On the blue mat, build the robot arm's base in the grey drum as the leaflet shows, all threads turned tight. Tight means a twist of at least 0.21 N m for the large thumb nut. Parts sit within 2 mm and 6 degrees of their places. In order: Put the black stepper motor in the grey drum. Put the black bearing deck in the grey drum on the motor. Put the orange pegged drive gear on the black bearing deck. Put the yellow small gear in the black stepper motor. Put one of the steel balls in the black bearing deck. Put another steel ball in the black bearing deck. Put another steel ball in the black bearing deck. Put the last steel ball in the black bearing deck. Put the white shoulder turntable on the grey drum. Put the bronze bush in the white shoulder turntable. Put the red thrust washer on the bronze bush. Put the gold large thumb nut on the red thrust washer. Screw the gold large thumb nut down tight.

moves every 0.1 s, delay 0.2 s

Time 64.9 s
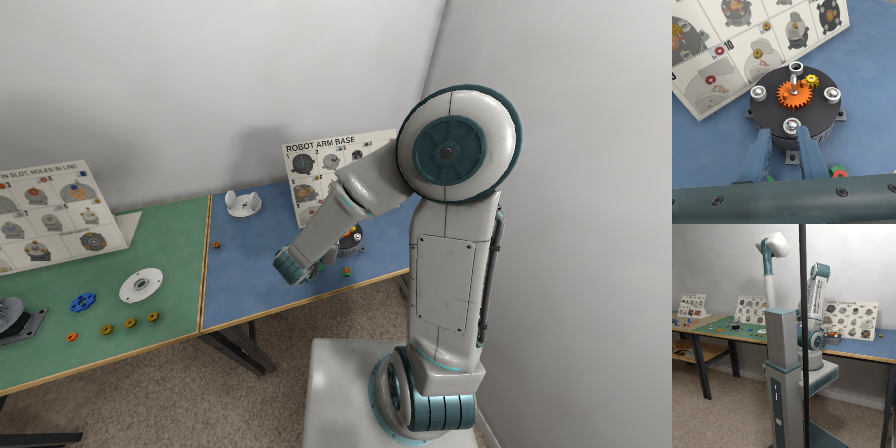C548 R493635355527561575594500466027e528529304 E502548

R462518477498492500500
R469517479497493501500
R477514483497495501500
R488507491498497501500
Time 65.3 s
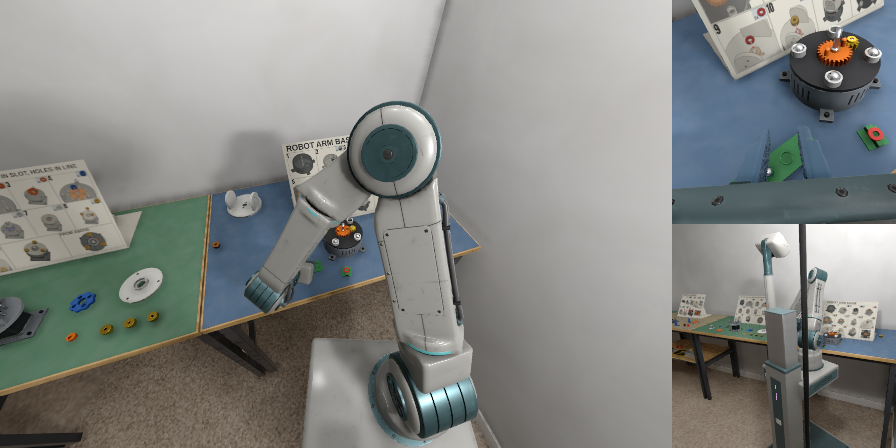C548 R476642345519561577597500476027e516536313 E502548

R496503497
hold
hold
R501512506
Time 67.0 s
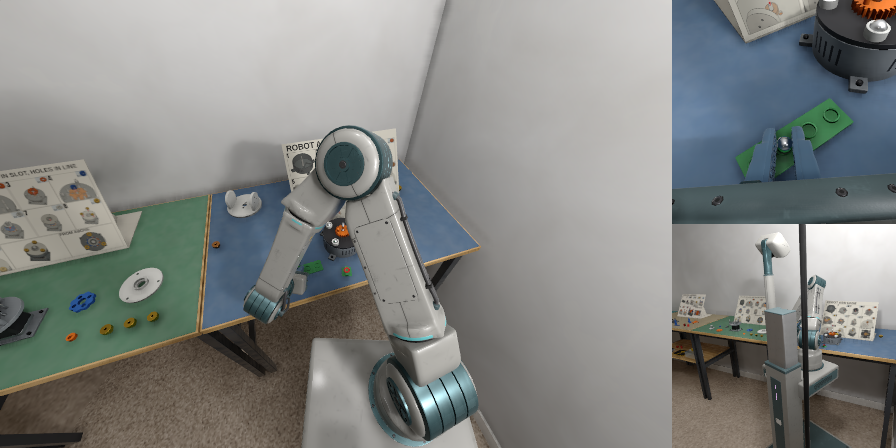C548 R470655345515564576598500481015e507547324 E502548

R500491500
R501483502
R508477512
R515475525500501500500
R521476534
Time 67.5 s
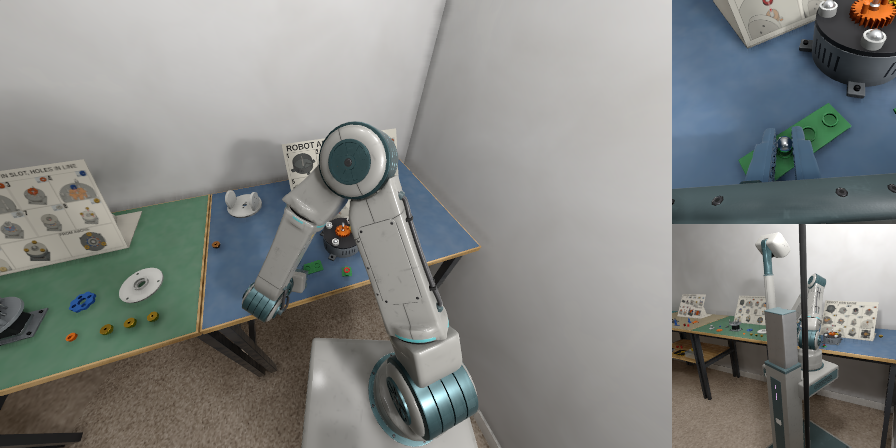C548 R470652345515564576598500481015e509544322 E502548

R523477537500501501500e534483487
R524478539
R526479539500501500500
R527480538
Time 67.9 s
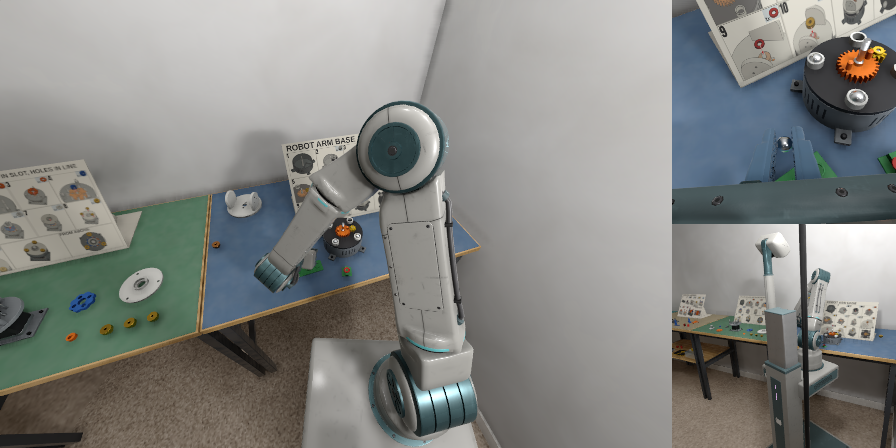C548 R478642358516564575598500480015e523535315 E502548

R529482538501501500500
R533487537
R536491534
R540499527
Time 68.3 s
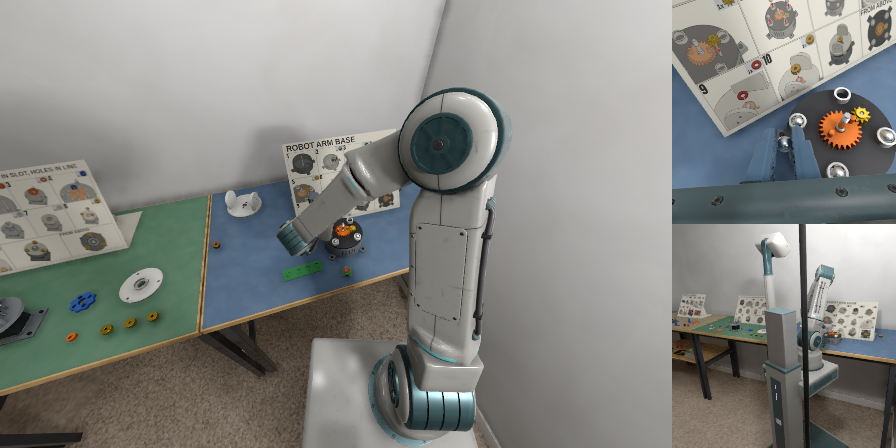C548 R489634375517564575598500478015e533531309 E502548

R541507519
R534515510
R524519502e513507512
R512518499e510509515
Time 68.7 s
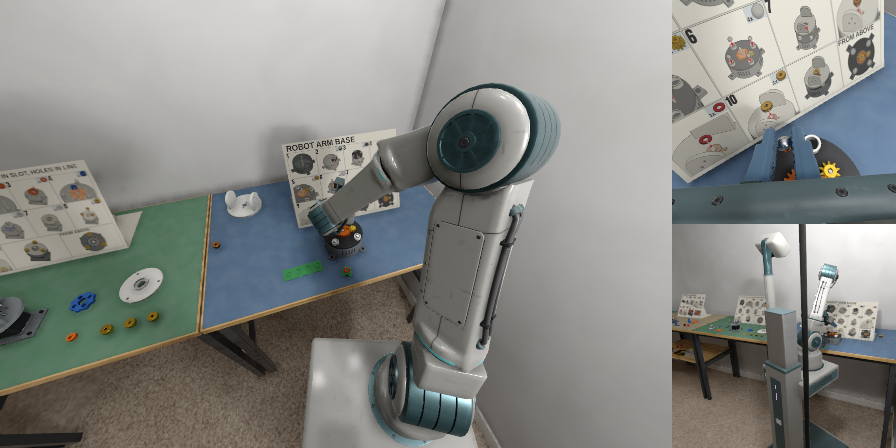C548 R506633387517564575598500478015e541529307 E502548

R504515499
R500508500
R499503500
hold
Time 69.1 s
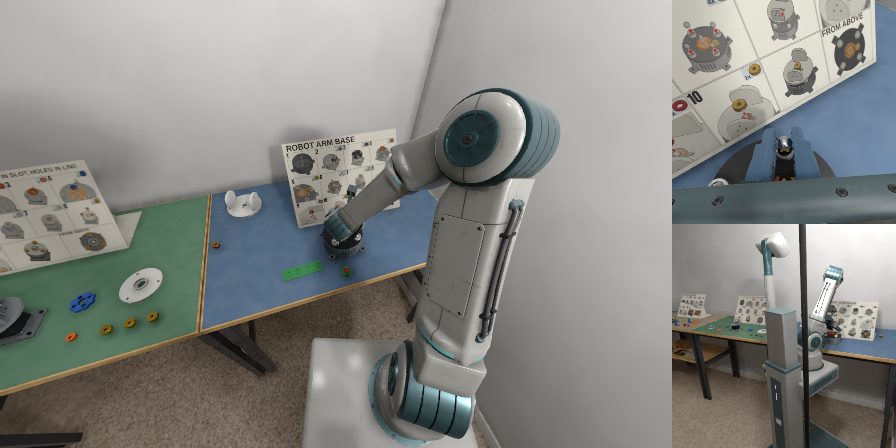C548 R512640387517563575598500478015e545533313 E502548

hold
R500500500499500500509
hold
hold
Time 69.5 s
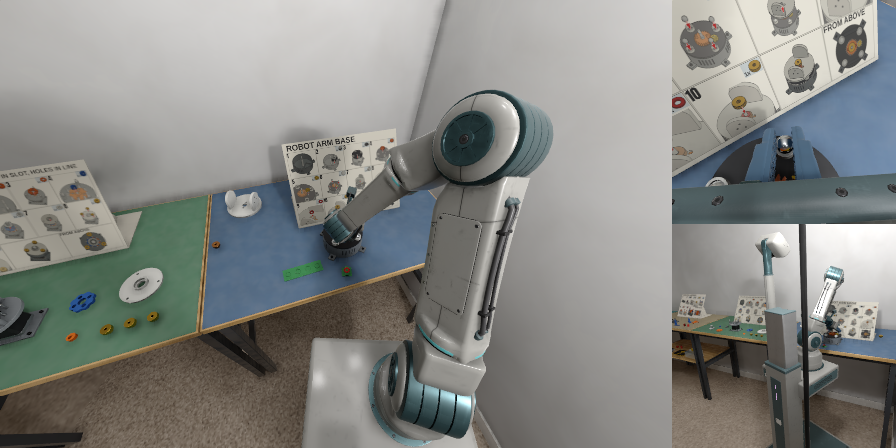C548 R512641387517563575598500478015e545533314 E502548

hold
hold
hold
R496488500
R489478501499500501500
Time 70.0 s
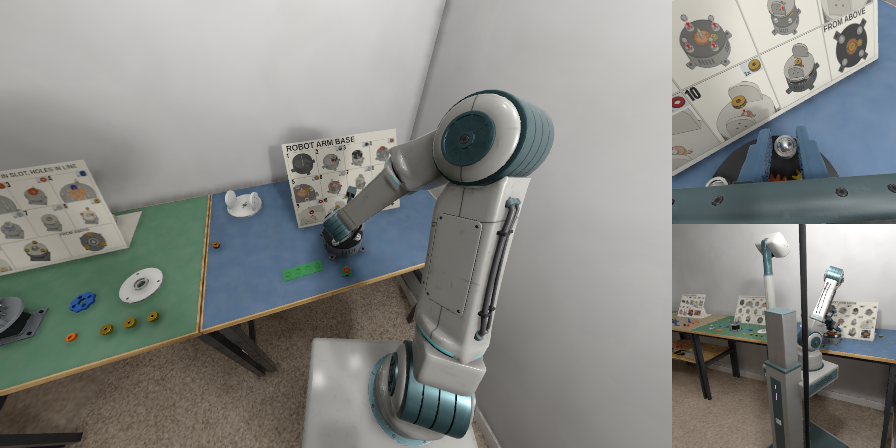C548 R512641387517564575598500478024e545533314 E502548

R472479501496500501500
R456487502493499501500
R447491504493499501500
R446491504494499502500e487511519
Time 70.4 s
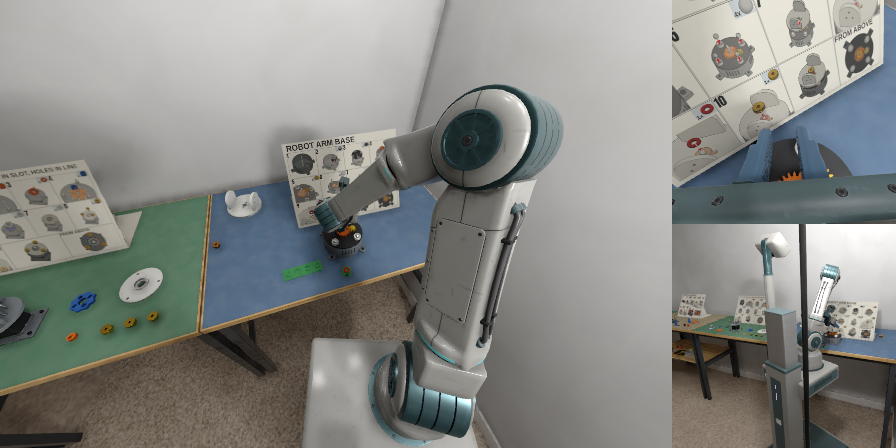C548 R504634388516567572598500478024e542530309 E502548

R447492505496498501500
R448494507497498501508
R446494508498498501500
R447495510499498500500
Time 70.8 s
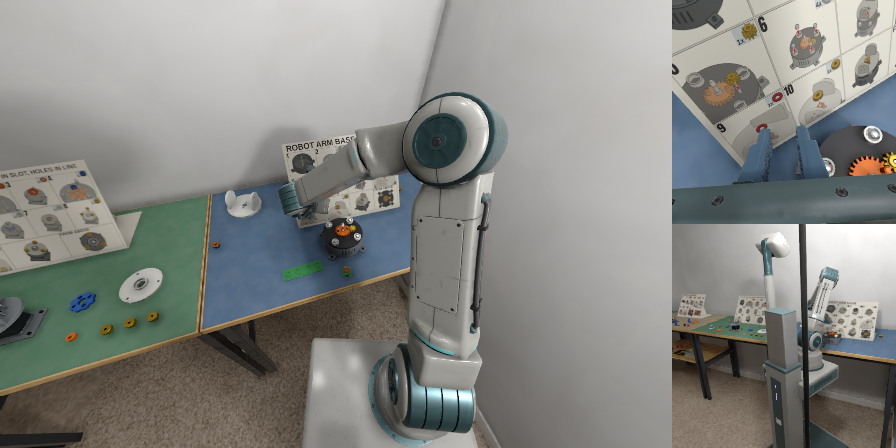C548 R481630389514573567598500481025e535534315 E502548

R448496512501498500500
R448498513502498500500
R448499515504498500500
R449500517505497499500e465528517
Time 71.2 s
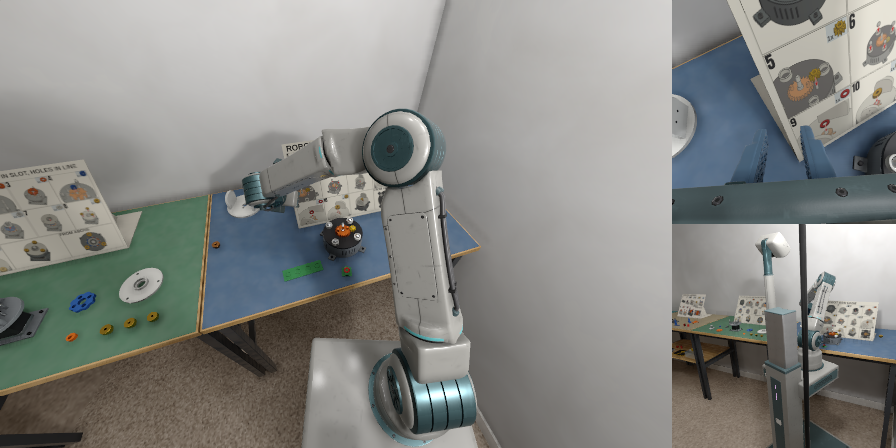C548 R458628394512574566599500483032e524542325 E502548

R450503519506497499500e464531515
R451505522507497500500
R452508525509497500500
R456510527510497499500
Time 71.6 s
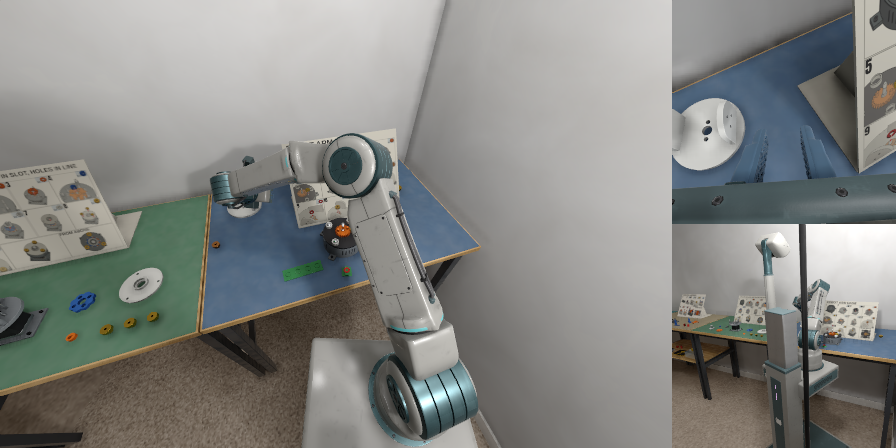C548 R436629401510569571599500486032e509554332 E502548

R464511525509498499500
R474509521508498500500
R486504512
hold
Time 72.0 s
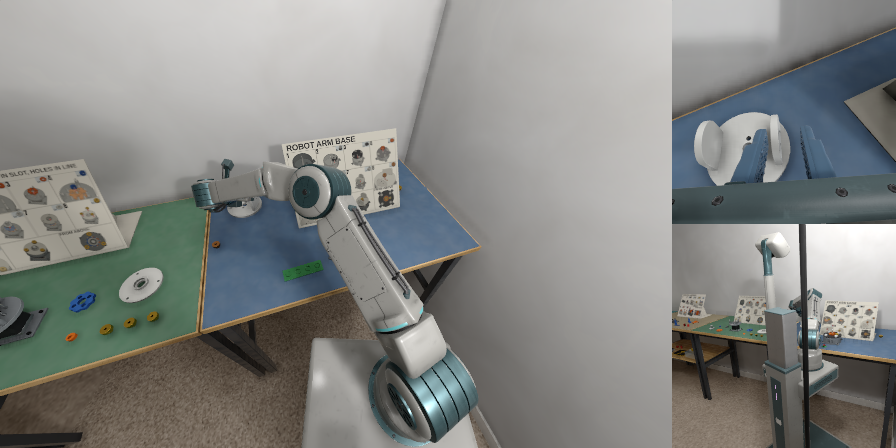C548 R419633412509560579599500489032e493569335 E502548

R501499501
R501500501501500500500
hold
R500501500
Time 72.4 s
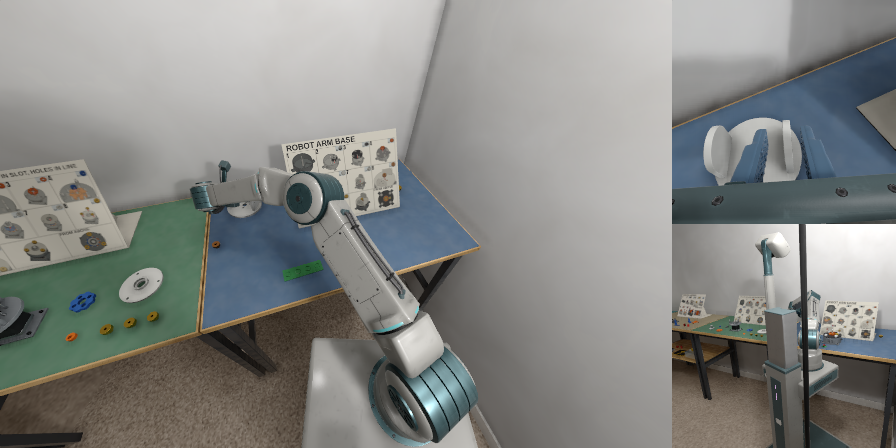C548 R416634414508558581599501490032e489573335 E502548

R502511505
R503522510
R503527513
R502526512
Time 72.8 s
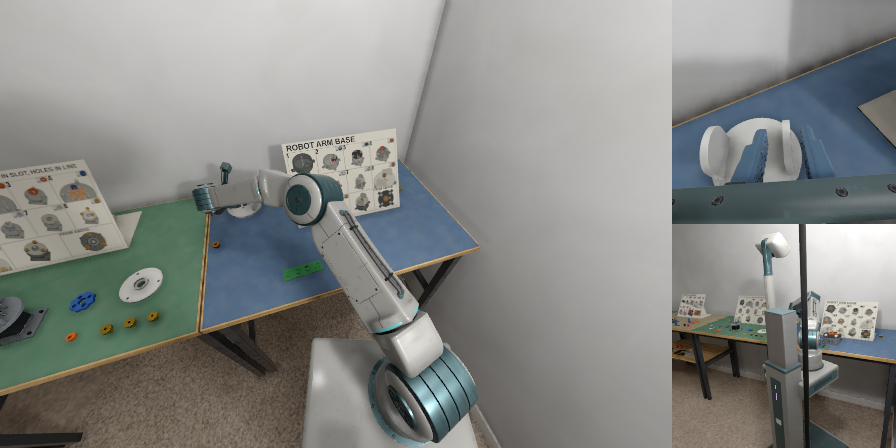C548 R417637416508558581599501490032e489575335 E502548

R502520509
R501515507
hold
R500503501
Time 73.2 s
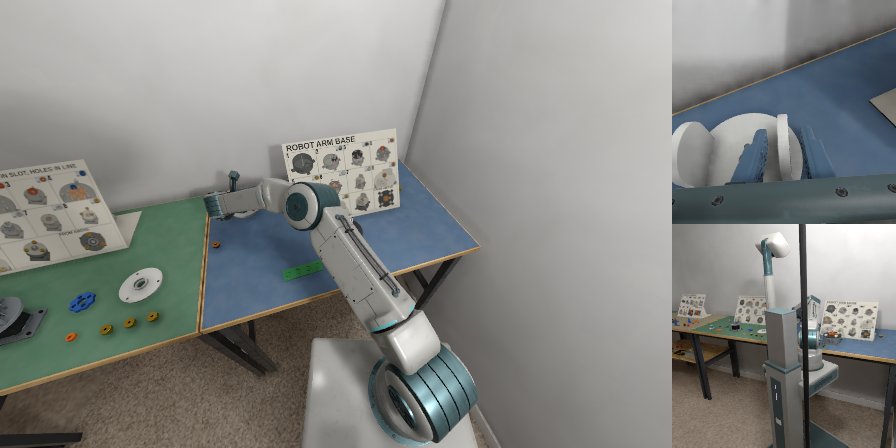C548 R418647420508558581599501490032e487582338 E502548

hold
hold
R501499500501500500468
hold
